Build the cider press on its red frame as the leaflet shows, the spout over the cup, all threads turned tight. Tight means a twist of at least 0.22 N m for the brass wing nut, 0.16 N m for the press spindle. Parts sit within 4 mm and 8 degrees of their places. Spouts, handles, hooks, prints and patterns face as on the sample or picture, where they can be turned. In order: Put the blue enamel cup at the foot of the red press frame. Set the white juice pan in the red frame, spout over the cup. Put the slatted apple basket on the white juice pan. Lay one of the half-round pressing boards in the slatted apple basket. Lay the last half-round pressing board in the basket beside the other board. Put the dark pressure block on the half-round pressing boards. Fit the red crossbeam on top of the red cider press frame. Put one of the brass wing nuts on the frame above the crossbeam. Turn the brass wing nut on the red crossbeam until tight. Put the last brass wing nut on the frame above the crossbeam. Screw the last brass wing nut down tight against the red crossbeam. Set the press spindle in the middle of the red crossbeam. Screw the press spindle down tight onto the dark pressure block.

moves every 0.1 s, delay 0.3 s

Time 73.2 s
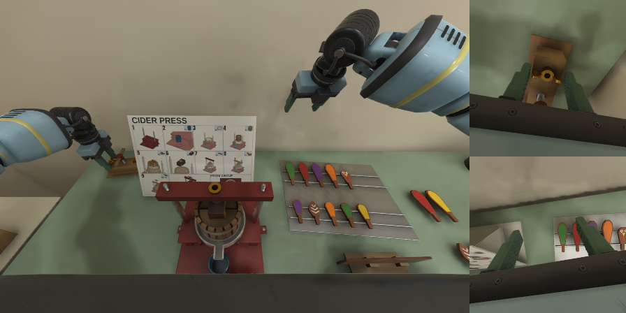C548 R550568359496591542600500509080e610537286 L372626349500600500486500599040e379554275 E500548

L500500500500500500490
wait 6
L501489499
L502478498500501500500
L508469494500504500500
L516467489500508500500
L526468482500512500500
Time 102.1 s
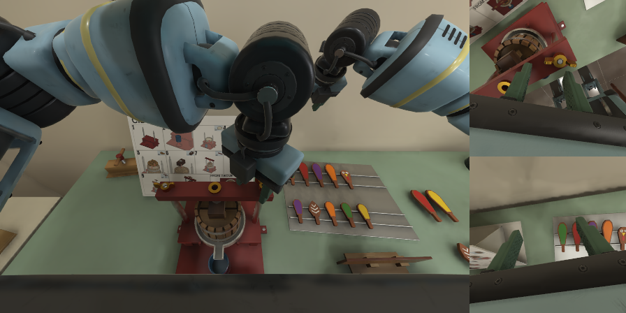C548 R550567358496591542600500509080e610537286 L506569288500600500572500431047e429520296 E500548

L522501517500501500500
L526501510
L525501496500501500500
L519500483e518493498
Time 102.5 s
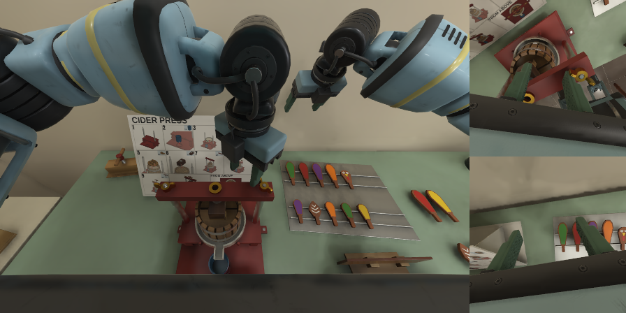C548 R550567358496591542600500509080e610537286 L507569298500600500571500430047e432522297 E500548

L506500476
L492500475500501500500
L481500480
L475500487500501500500
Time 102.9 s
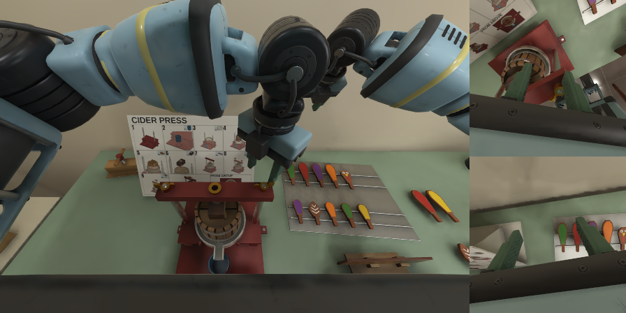C548 R550568358496591542600500509080e610537286 L516570295500600500570500429046e439520296 E500548

L475500502500501500500
L480500515500501500500
L492500523500501500500
L505500526500501500500
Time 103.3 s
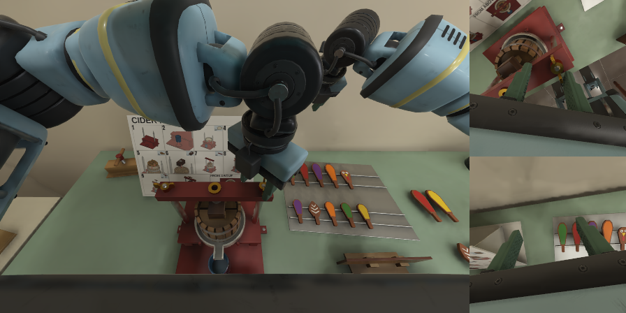C548 R550568359496591542600500509080e610537286 L508570288500600500569500428047e431520296 E500548

L517500523
L524501516500501500500
L526501502
L522500488501501500500
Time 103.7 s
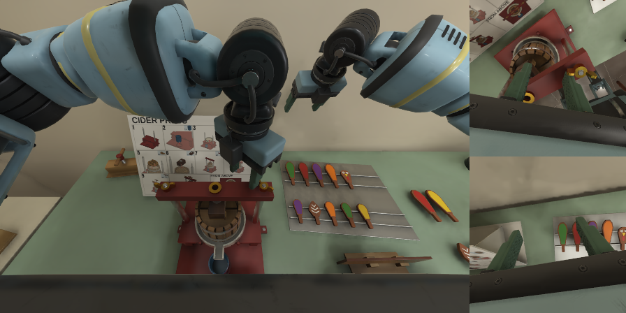C548 R550568358496591542600500509080e610537286 L506570297500600500568500427047e431522296 E500548

L511499478501501500500
L499500474500501500500
L487501476
L478501482500501500500
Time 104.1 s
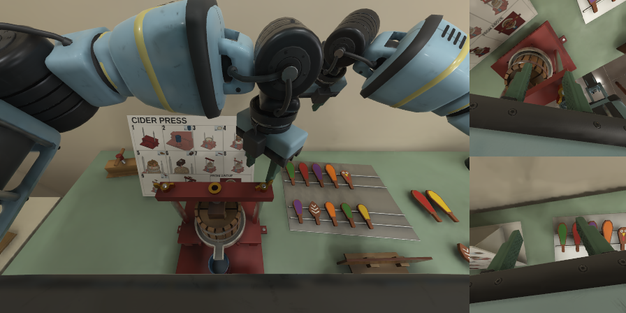C548 R550568358496591542600500509080e610537286 L516570297500600500567500426046e440521296 E500548

L474500496
L476499510499501500500
L486500521499501500500
L498500526
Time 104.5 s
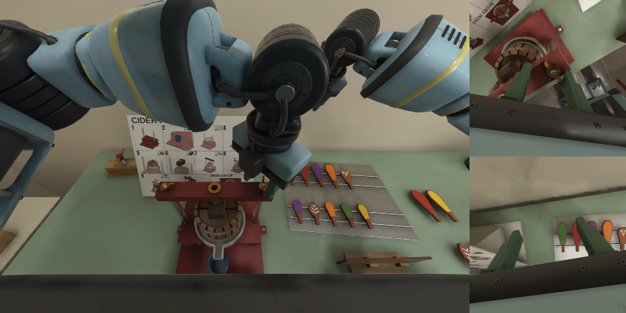C548 R550568359496591542600500509080e610537286 L510570288500600501566501425047e432521296 E500548

L511500525500501501500
L521500519
L526501507501501500500
L525501494
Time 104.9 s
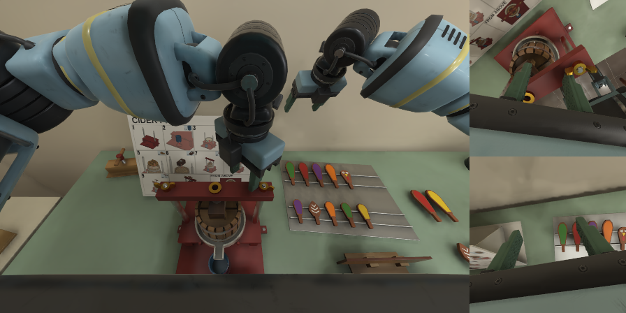C548 R550568358496591542600500509080e610537286 L506570297500600500565500424047e431523297 E500548

L517500482
L506500475500501499500
L493500475e491495499
L482500480500501500500
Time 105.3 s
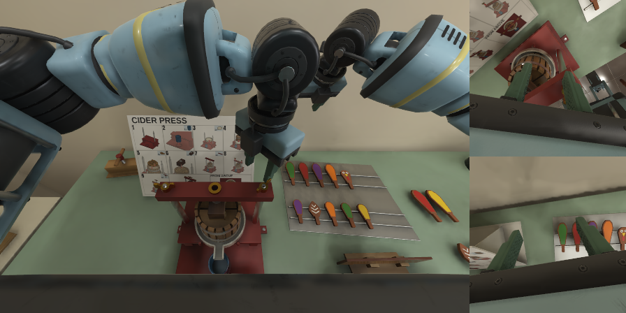C548 R550568358496591542600500509080e610537286 L515570298499600500564500423046e440522297 E500548

L479500487
L483499494
L494500498
L505501500
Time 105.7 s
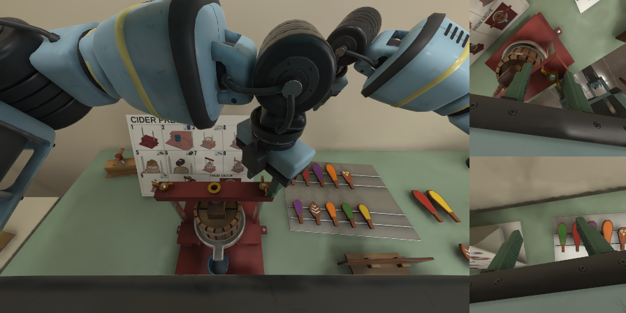C548 R550567358496591542600500509080e610537286 L511569288500600500563500422047e434520296 E500548

L515503502
L520505504
L514503503
L505501501
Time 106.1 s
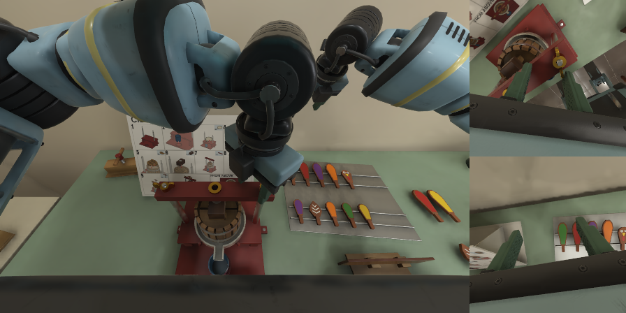C548 R550567358496591542600500509080e610537286 L510570287500600500563500422047e436520296 E500548

hold
L499500500500500500460
L500500500500500500460
L500500500500500500460
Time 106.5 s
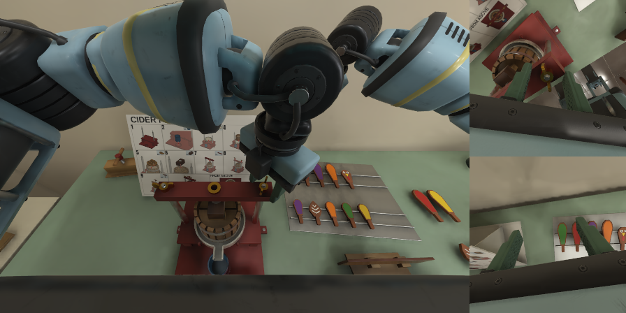C548 R550567358496591542600500509080e610537286 L515571288500600500563500422047e439520296 E500548

L500500500500500500470
hold
hold
hold
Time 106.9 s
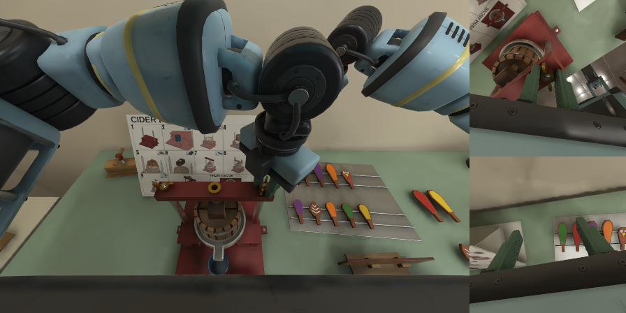C548 R550567358496591542600500509080e610537286 L515571289500600500563500422016e439520296 E500548

hold
L500500499500515500500
L500500499500531500500
L500500499500543500500
L500500499500550500500
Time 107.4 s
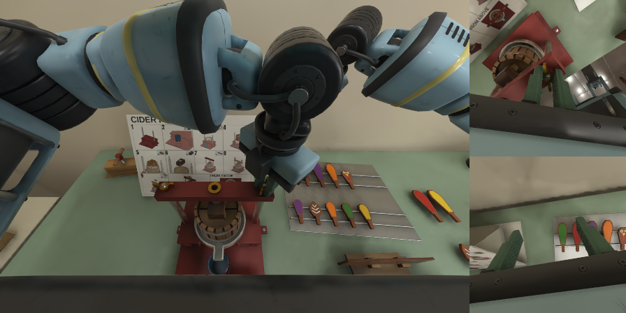C548 R550567358496591542600500509080e610537286 L515571289500600500556500417016e439521296 E500548

L500500499499554500500e501509502
L500500500499552501500
L500500500500541501500
L500500500500527500500
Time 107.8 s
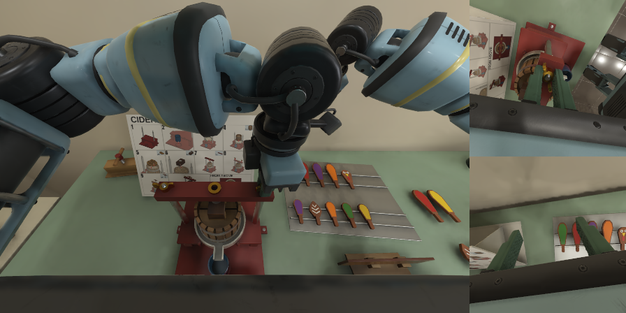C548 R550567358496591542600500509080e610537286 L515571288500600500489500401016e439525297 E500548

L500500500500514500500
hold
L501500500500502500500
hold
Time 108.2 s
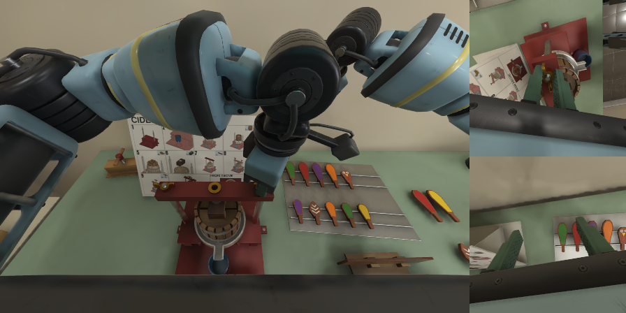C548 R550567358496591542600500509080e610537286 L515571289500600500449500414016e440528298 E500548

hold
L500500500500501500519
hold
hold
hold
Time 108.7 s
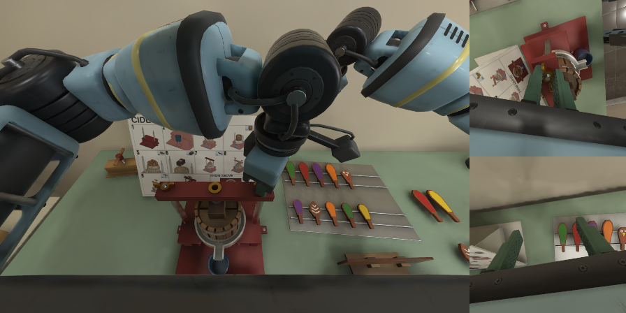C548 R550567358496591542600500509080e610537286 L515571289500600500448500414020e440528298 E500548

L500499500
L500490500
L498479500500499500509
L492473501500496500500e492479495
L483472503500493500500e482470492
